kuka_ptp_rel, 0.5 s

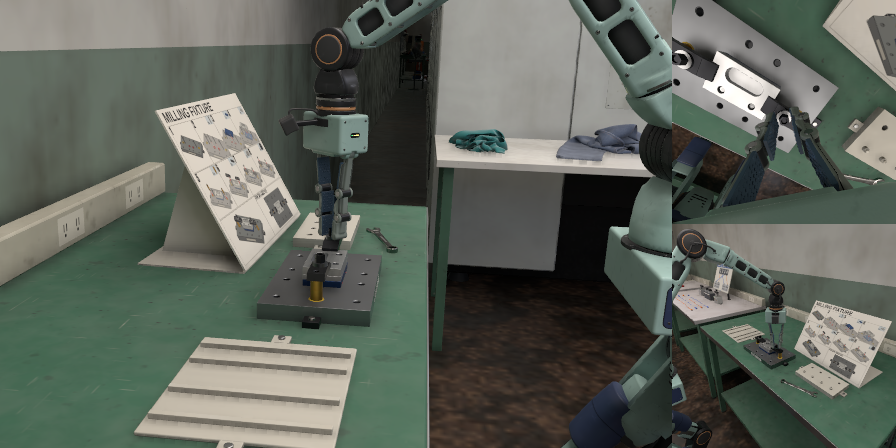R joints -9 33 -22 93 14 57 115, 549 -59 90, 0 0 -100, 73 -68 0, 21. Torso joints 323. Base. Camera 413 1092 387, 11 -96 -25, -99 -12 3

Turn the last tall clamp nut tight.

PTP_REL {A1 -7.50, A2 -0.59, A3 -10.43, A4 -0.95, A5 4.76, A6 4.19, A7 -3.52}
GRIP(45.3)
SET_torso({t1 1.1})
